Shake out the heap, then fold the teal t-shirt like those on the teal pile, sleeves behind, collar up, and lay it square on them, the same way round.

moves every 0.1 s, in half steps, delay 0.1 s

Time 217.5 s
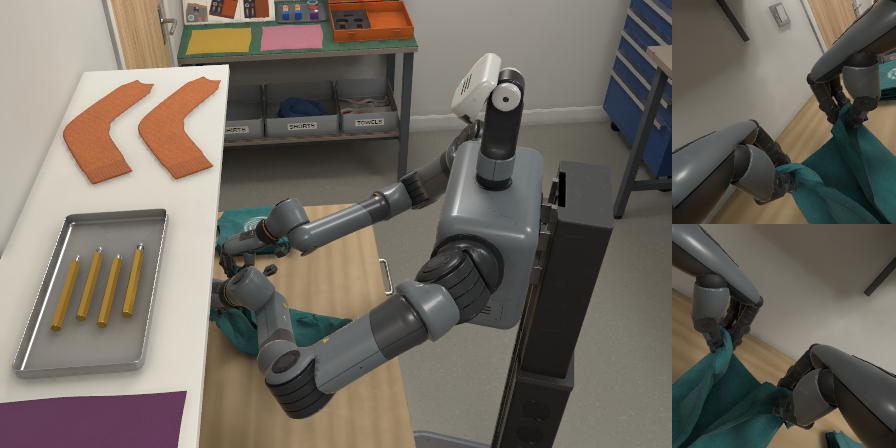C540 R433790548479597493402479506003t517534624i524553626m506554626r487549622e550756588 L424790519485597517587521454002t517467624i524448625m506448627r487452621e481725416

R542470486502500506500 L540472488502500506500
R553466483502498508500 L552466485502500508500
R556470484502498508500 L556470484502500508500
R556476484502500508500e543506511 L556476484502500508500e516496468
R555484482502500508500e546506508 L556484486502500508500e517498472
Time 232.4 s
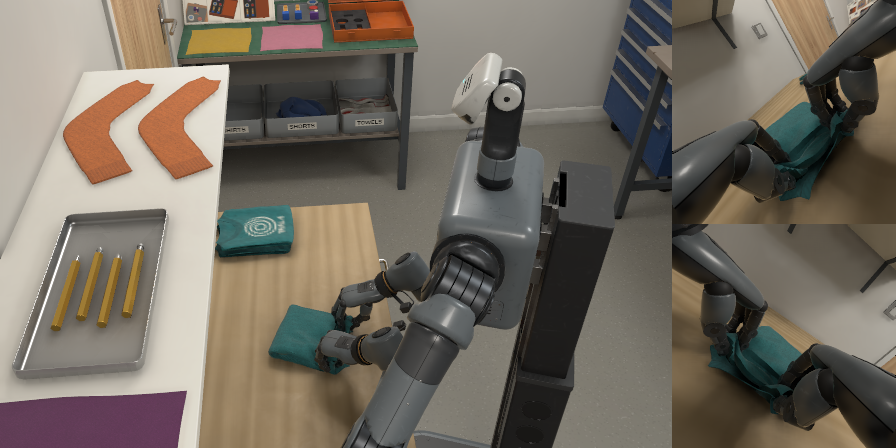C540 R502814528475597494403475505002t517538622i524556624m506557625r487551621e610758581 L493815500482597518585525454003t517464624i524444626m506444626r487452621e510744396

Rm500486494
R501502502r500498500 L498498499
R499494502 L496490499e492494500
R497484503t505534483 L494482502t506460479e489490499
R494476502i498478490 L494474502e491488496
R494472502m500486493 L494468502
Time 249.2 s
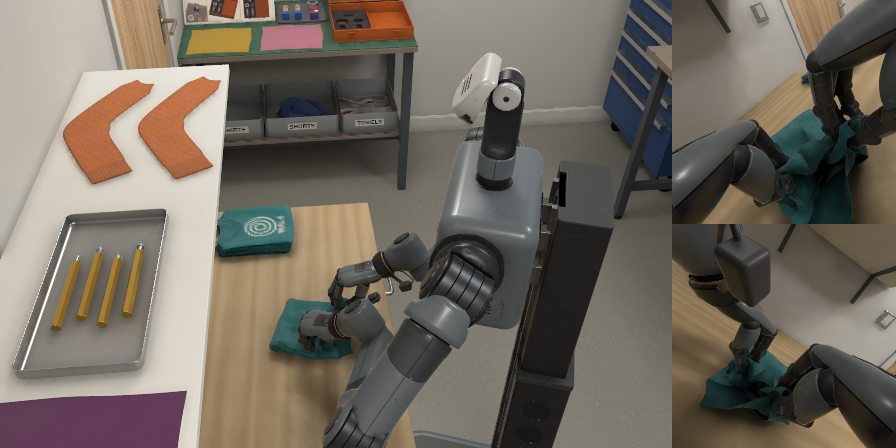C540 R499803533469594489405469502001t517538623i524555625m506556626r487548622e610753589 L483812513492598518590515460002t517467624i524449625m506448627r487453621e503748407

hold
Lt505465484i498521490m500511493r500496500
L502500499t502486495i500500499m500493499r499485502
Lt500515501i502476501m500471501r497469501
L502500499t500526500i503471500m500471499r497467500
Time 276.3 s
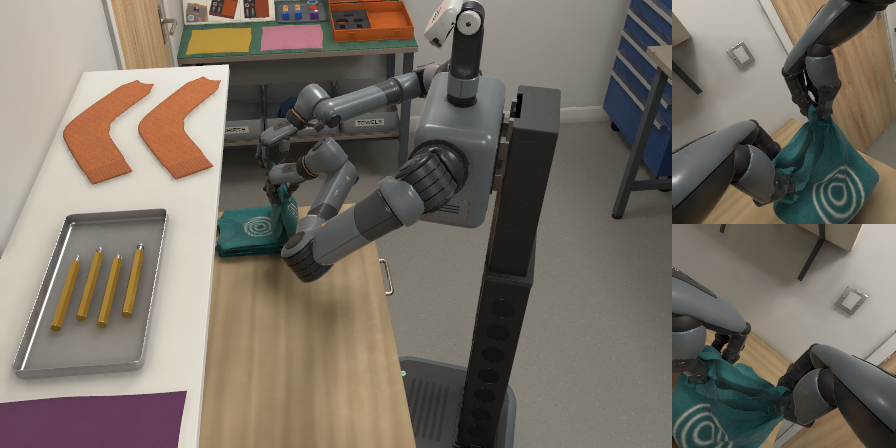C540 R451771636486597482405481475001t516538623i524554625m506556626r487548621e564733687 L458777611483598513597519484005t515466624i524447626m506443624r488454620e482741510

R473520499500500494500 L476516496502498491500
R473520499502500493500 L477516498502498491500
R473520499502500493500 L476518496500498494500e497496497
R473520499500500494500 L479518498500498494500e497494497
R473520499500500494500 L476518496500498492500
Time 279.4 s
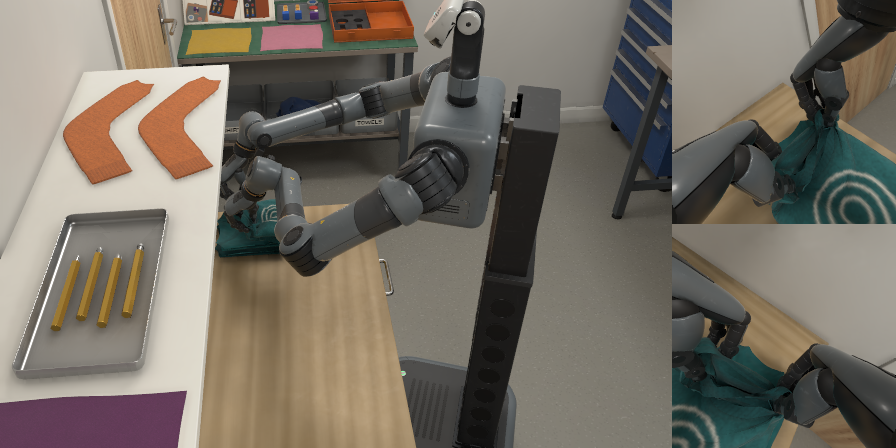C540 R425797634521597484404516475001t516537623i524554625m506556626r487548621e526736666 L434798609519597515598482492004t515467624i524447626m506444624r488455620e481740514

R515496502502500485500 L518498499500500485500
R515498500500500485500 L519498501502500485500
R517500501501500487500 L519498501501500487500
R517500501501500489500 L517500501501500489500
R517502501501500489500 L517500501501500489500
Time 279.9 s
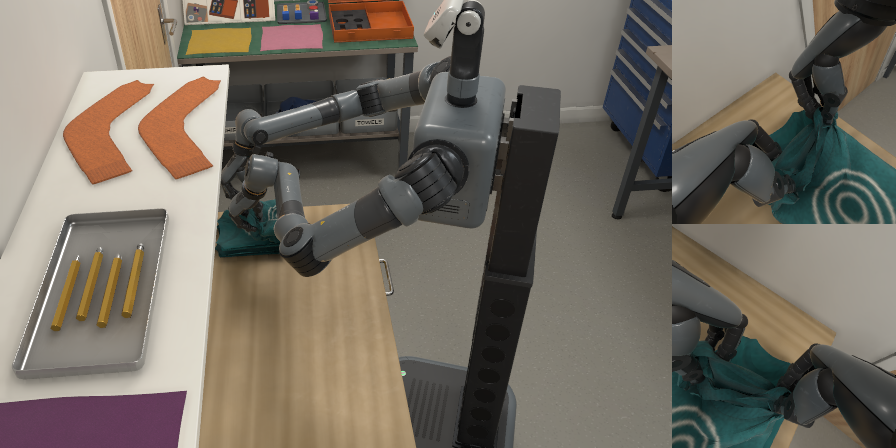C540 R430797634533593485407529476001t516537623i524553625m506556626r487548621e524734666 L439797609531594516595470492004t515467624i524448626m506444624r488455620e481740514

R517502501501500489500 L519502501501500489500
R513502502502500491500 L515502500500500492500
R509502502500500494500 L510502499500500494500
R504500501501500496500 L506500500
L504500499499500498500
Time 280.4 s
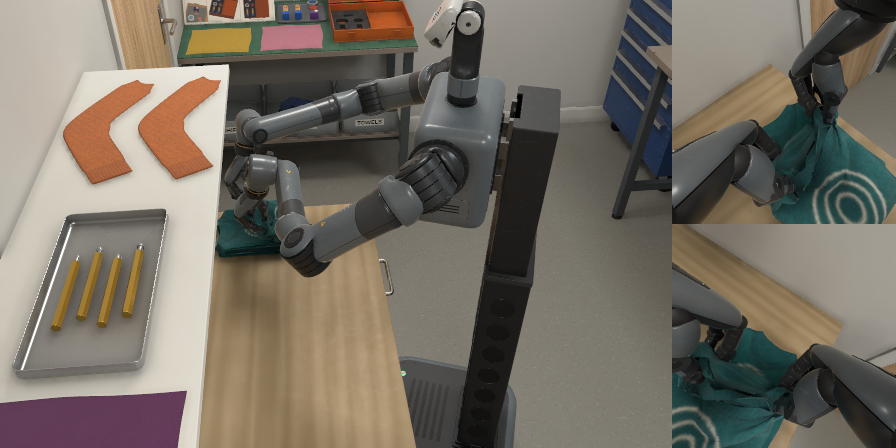C540 R434797635541590485410537476001t516537623i524553625m506556626r487548621e524734666 L443798610538591517592463492004t515467624i524448625m506444624r488455620e481741514

hold
hold
L500500500
R502500499
R506492500499500504500 L506494500501502504500
R513482502500500508500 L513486501500502508500
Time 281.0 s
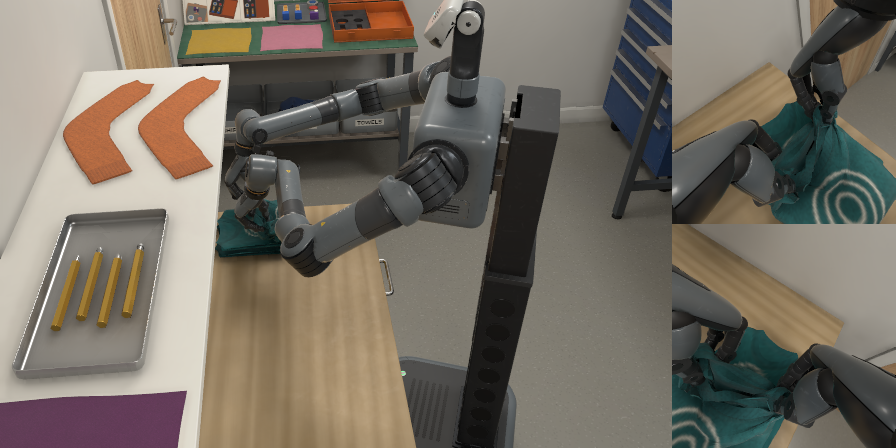C540 R434797634541590486410537476001t516537623i524553625m506556626r487548621e524734666 L444798610539591517592462492004t515467624i524448625m506444624r488455620e481741514

R523472502499500513500 L519480501499502513500
R530464502498500515500 L525474501500502515500
R532462503499500517500e550494544 L527472501499504517500
R532460501499502517500 L525472501499504519500
R532462501498502515500 L525472501501504516500
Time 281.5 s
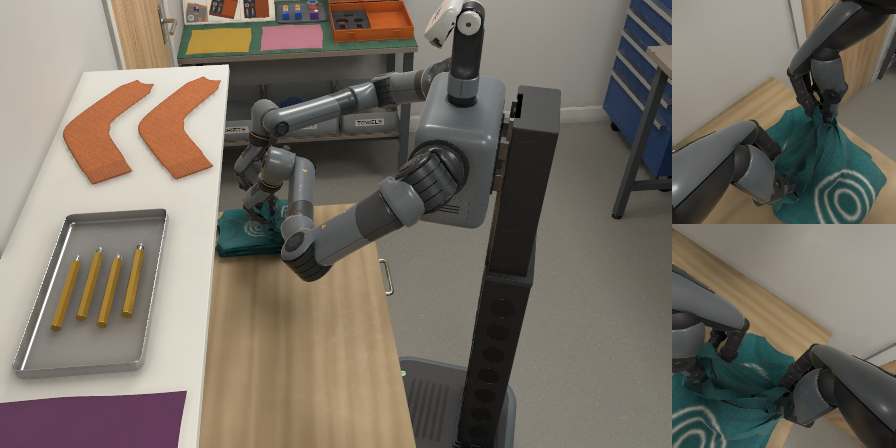C540 R442788635526595485405522477001t516537623i524553625m506556626r487548621e538733677 L450791610524596515597477489004t515467624i524448625m506444624r488455620e482741510

R532462501498500515500 L525472501501504516500e497492490
R532462501499500517500 L525472501499502517500
R532462501498500515500 L525470501499502517500
R532462501500500515500 L525470501500504515500
R532460501499500513500 L525468501500504515500
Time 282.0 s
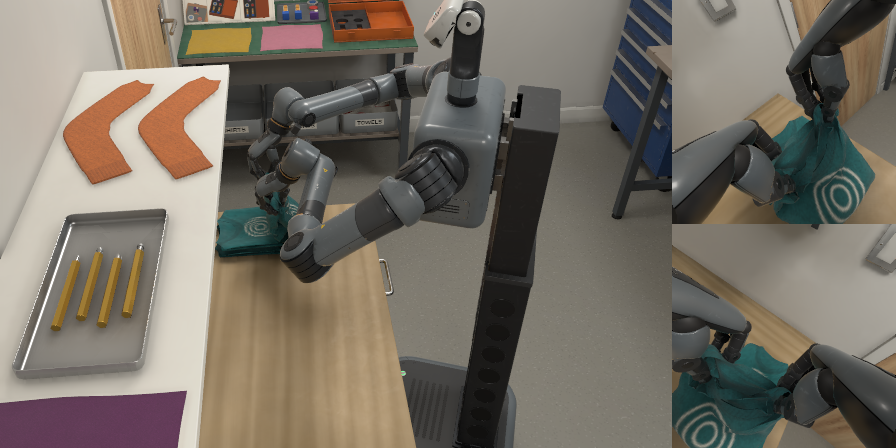C540 R449778636513598483403509478001t516537623i524554625m506556626r487548621e549732683 L455784611510598515599492486004t515467624i524448626m506444624r488455620e481740509

R532460501499500513500 L525466501498504515500
R530458502498502513500 L525466501498504515500
R532462503498502513500i498477489 L525468501498502515500
R534464503498500515500 L526468503500502515500
R536470502500500515500 L528472503500504515500e492490509
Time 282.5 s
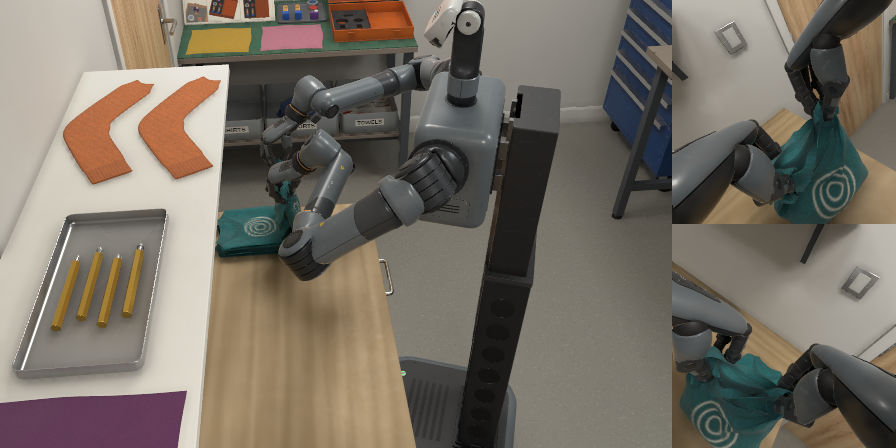C540 R457768636499598482402495479001t516538623i524554625m506556627r487548621e562728689 L462775611497599514599506484004t515466624i524447626m506443624r488455620e481739510

R538474502499500513500t506538480m500483491 L530476502498504513500
R542480503498500509500 L534482501498504509500
R548484501 L538484502500502506500
R546488499501500502500 L536488502499502504500
R535496500 L530494502
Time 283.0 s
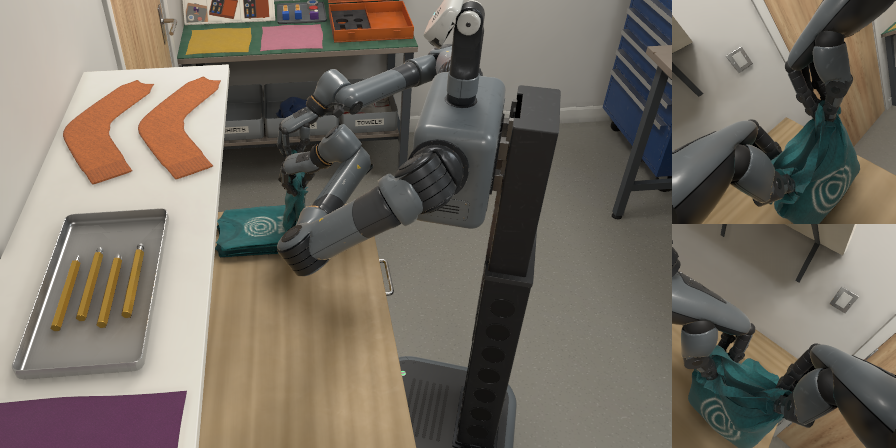C540 R469761637490598482403486479001t516538623i524554625m506556627r487548621e577721692 L470769612488598513597515481004t515466624i524447626m506443624r488455620e480739513

R521514502 L517514501498502501500
R509530502 L506532500
R502536499 L500538500
R500534500 L500534500e505504495
R500520500 L502520499e501500496
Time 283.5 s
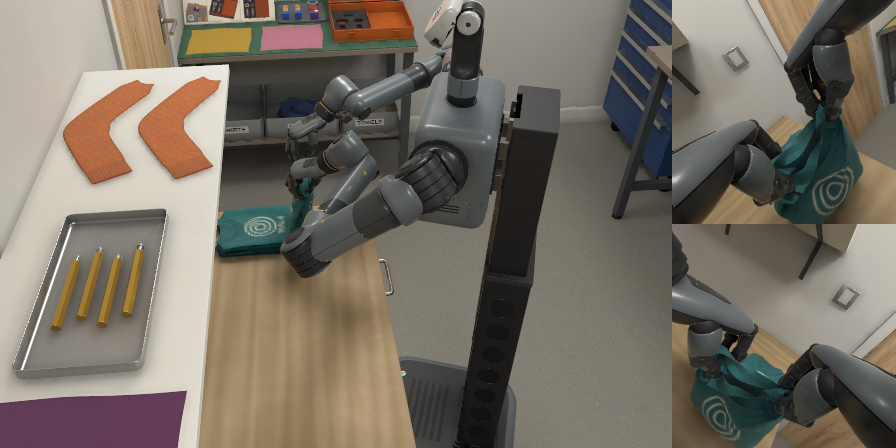C540 R473767637490598482403486479001t516538623i524554625m506556627r487548621e583721691 L474775612487598512597515480004t515466624i524447626m506443624r488455620e481741513

hold
hold
hold
hold
hold
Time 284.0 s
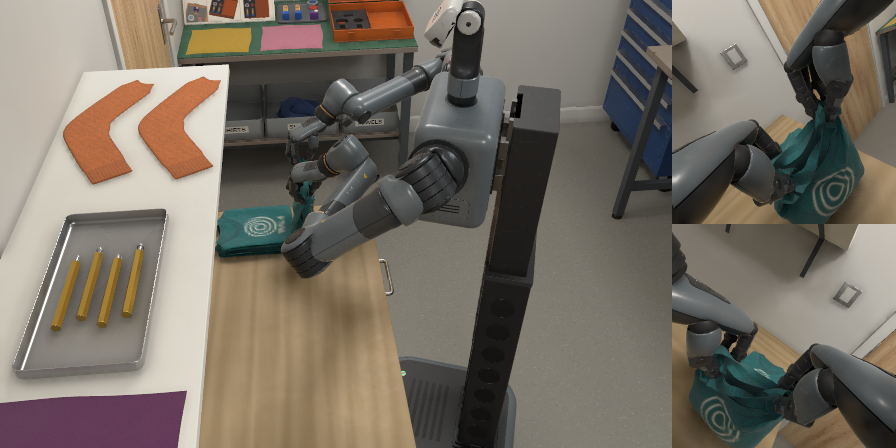C540 R473769637490598482403486479001t516538623i524554625m506556627r487548621e583722691 L474777612487598513597515480004t515466624i524447626m506443624r488455620e481741513

hold
hold
hold
hold
hold
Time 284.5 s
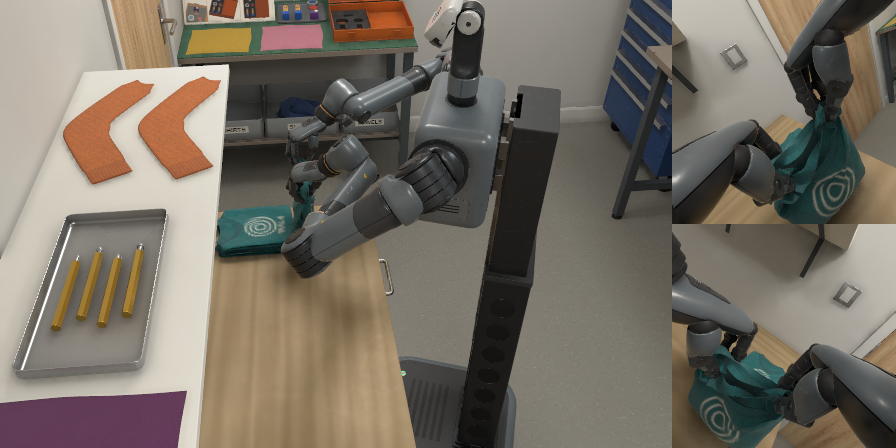C540 R473769637490598482403486479001t516538623i524554625m506556627r487548621e583722691 L474776612487598512597515480004t515466624i524447626m506443624r488455620e481741513

hold
R498506501 L498506499501500502500
R494512500499500502500 L494514500
R487516499 L487520499501500502500
R481520499501500502500 L483522499
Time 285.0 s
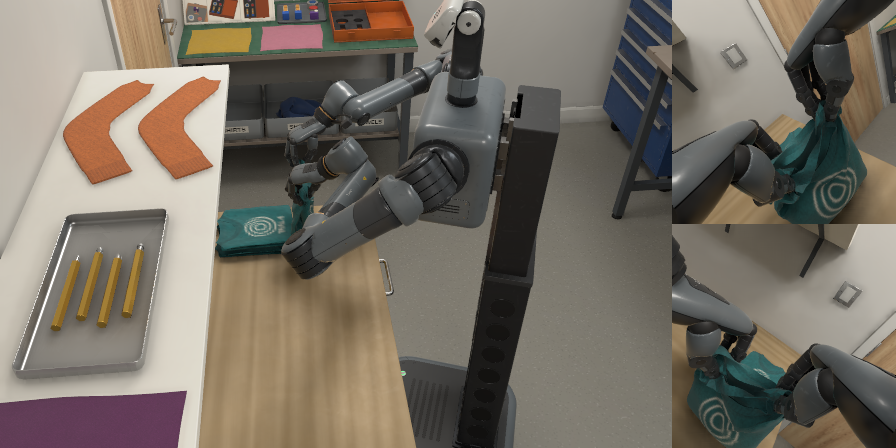C540 R472771637489598482403485480001t516538623i524554625m506556627r487548621e582724690 L473779612486598513597516480004t515466624i524447626m506443624r488455620e482741513

R477518498500500500500 L479518498500500500500
R474516497501500496500 L477512498501498496500
R470512498500500494500 L477508498500498494500
R468510497500500494500 L477508498500500494500
R468510499500500494500 L477506498502498493500
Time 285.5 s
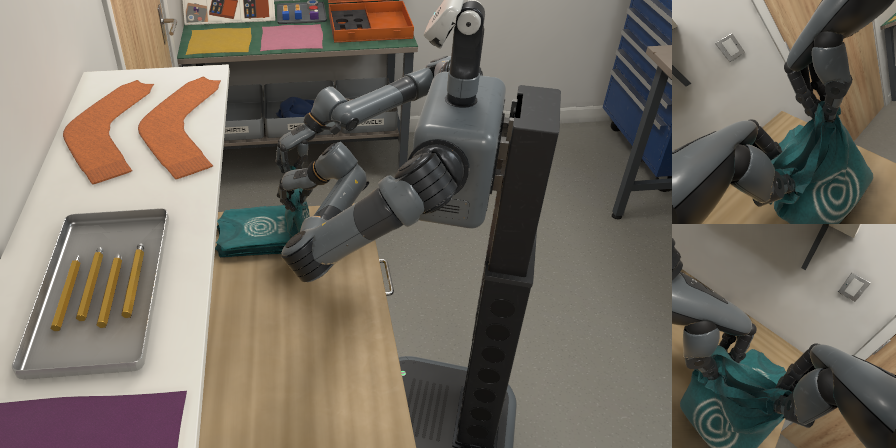C540 R464775637492598482403488479001t516538623i524554625m506556627r487548621e576729689 L467783612489599513597513481004t515466624i524447626m506443624r488455620e482741511

R468510499500500494500 L479506498502498493500e494492493
R470512498502498493500 L478510496500498492500
R470514498502498491500 L479510498500498492500
R470516498502500491500 L479510500502498491500
R473516499502500491500 L479510498501498489500
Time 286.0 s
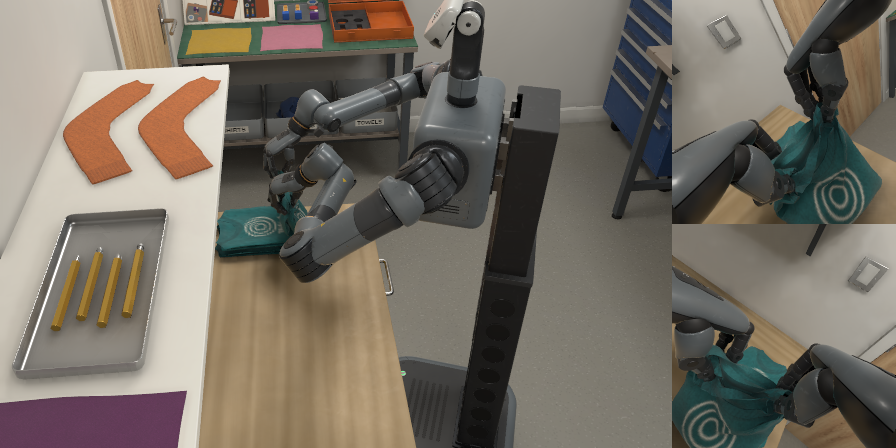C540 R456779636500598483402496478001t516538623i524554625m506556626r487548621e564732687 L461785611497599514598506483004t515466624i524447626m506443624r488455620e481740509

R473516499500500492500 L479510498501498489500
R473516499500500492500 L480512497502498491500
R472518497502498491500 L479512498502498491500
R472518497502498491500 L479512498499498490500
R472518497501500489500 L479514498499498488500
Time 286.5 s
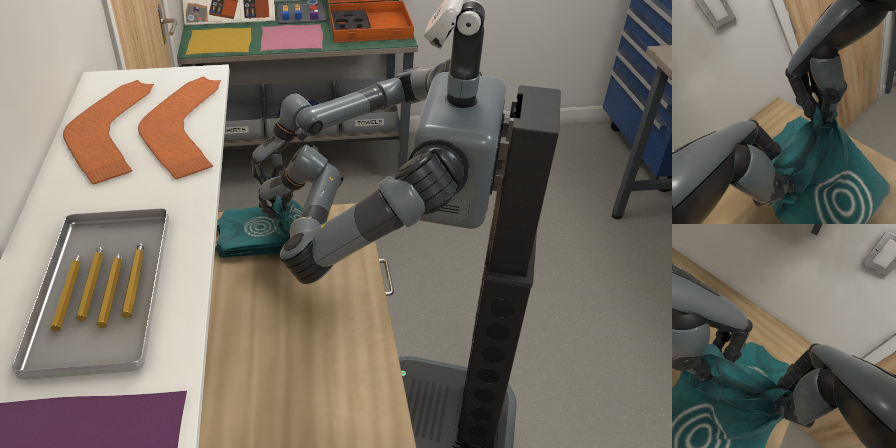C540 R449784636508598483403504477001t516538623i524554625m506556626r487548621e554735684 L455788611506599514599496485004t515466624i524448626m506443624r488455620e481740508

R473518499501500487500 L479514498501498487500
R473520499501498487500 L479514498501498487500
R473520499503498489500 L477514498501498487500
R473520499503500489500 L477514498501498487500m500511495
R475522499501500487500 L479514498501498487500e495492504
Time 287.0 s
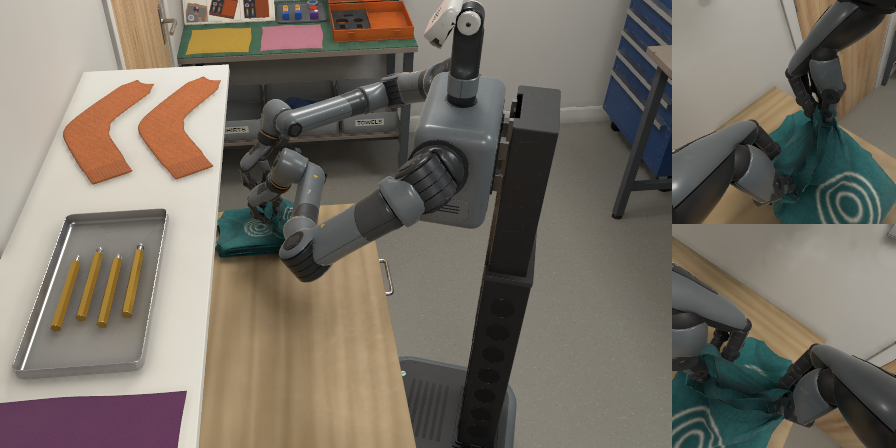C540 R442789635520597484404516476001t516537623i524553625m506556626r487548621e542735678 L449792610518597515598484487004t515467624i524448625m506444624r488455620e481740509

R475520499501500487500 L479512498501496487500
R475520499502500487500 L477512498500496485500
R475522501502500485500 L479514498499496484500
R477522500502500487500 L479514498500496485500
R481518499501500489500 L483510499501496487500
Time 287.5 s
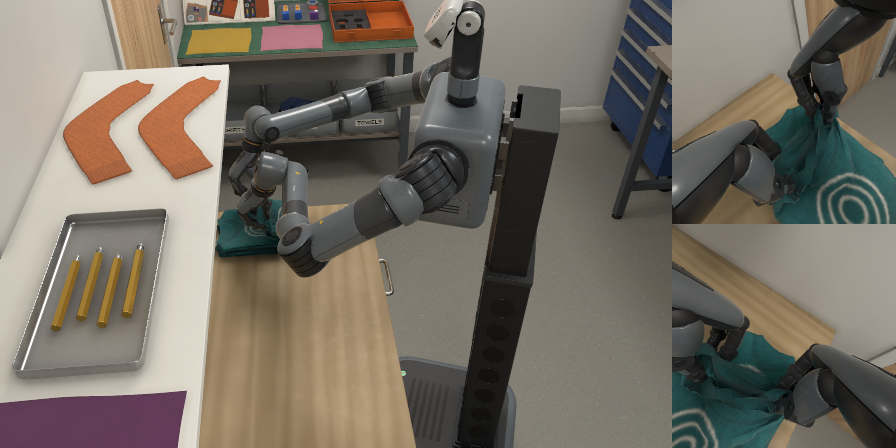C540 R435795635533593485407529476001t515537624i524553625m506555626r487548621e530735671 L444796610531594516595470490004t515467624i524448625m506444624r488455620e480739512

R487512499502500491500 L489506499500498492500
R494504500 L495502497501500496500
Rm500484492
hold
hold
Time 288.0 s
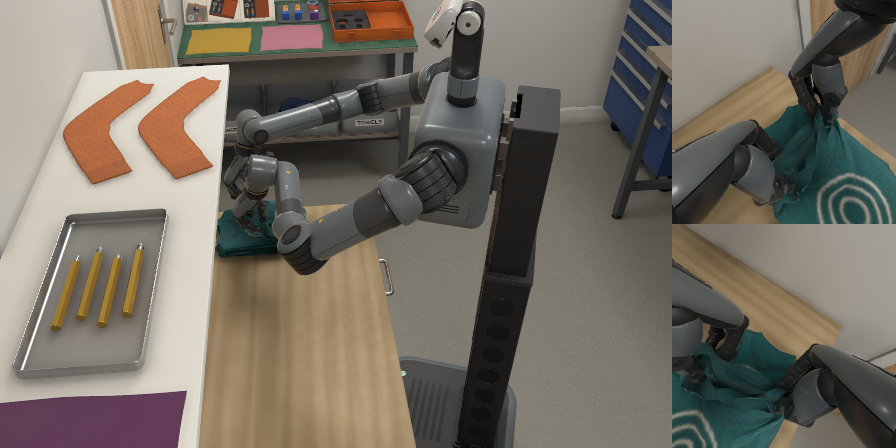C540 R433797634538591486409534476001t515537624i524553625m506555626r487548621e524734666 L442798610536592517593465491004t515467624i524448625m506444624r488455620e480738513

hold
hold
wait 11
R498500501t506533484i499482491m500488493r500503500 L498500501t506466485i498521490m500507496r500498500
R498500499501500502500t503510496i500501498m500503498r499515501 L496500499499500502500t503488496i500501498m500495500r499485502
R496500499t501485501i501514500m500518499r498525501 L496500499t502512500i502480500m500486500r498475502
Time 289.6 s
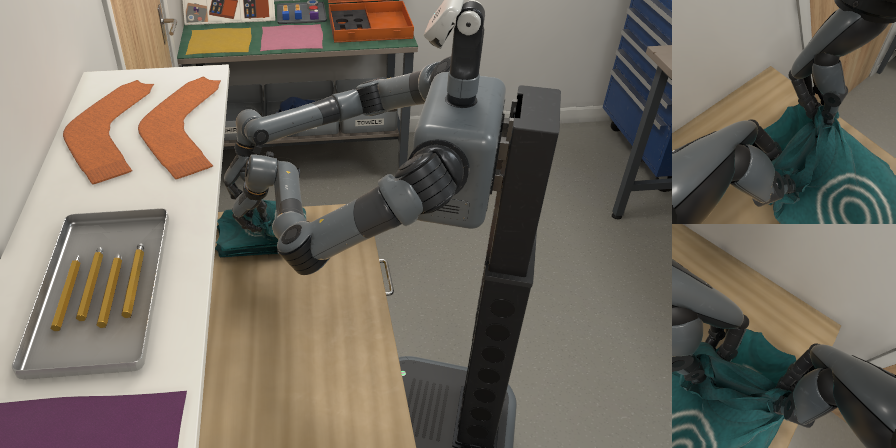C540 R433797634537592486409534477002t516537623i524554625m506557626r487551622e525734666 L441798610535592516594466491006t515467624i524447626m506442624r487452620e480738514

R496502499499500502500t501477501i502524500m500522499r498527501 L496500499501500502500t502520500i502476499m500483500r498473501
R495502495499500504500t501473500i502524500m500521499r499515499 L494500500501498504500t502522500i502477498m500481500
R495502495499500504500t500485499i501515500m500510499r499509498 L493502498499498504500t500514499m500488500r499490499
R493500496500500506500t500496499i500505499m500502499 L494502500499498504500t500504500i500495500m500495501r499494499
R491500496500502506500m500499500 L492500500500498506500t499499500i500500501
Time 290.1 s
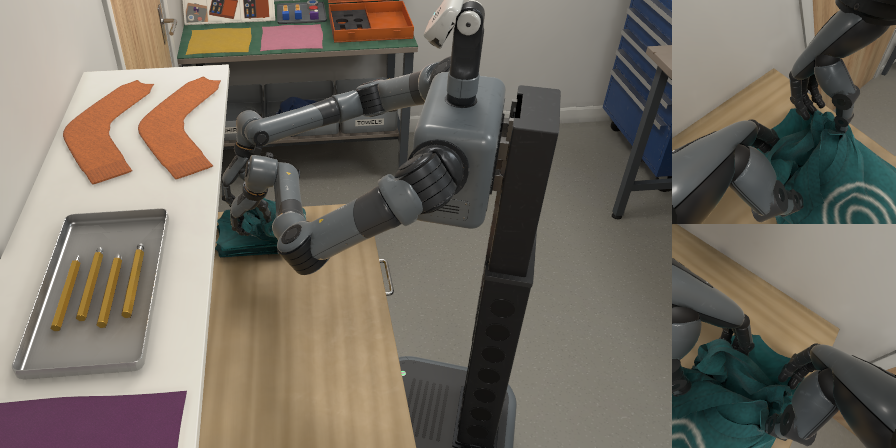C540 R431798634534593485408531476050t517513623i526579625m506580624r485577621e525735666 L440798609533593516595468492049t517487623i527420624m506421624r485424621e480738514

R493502498500502506500i500499500r500501500 L492500500500498506500m500501500
R493502498 L492502500500498506500
R491500496502500506500 L492502500500498506500
R491500496500502506500 L491502498497498505500
R493502498500502506500 L491500498497498505500
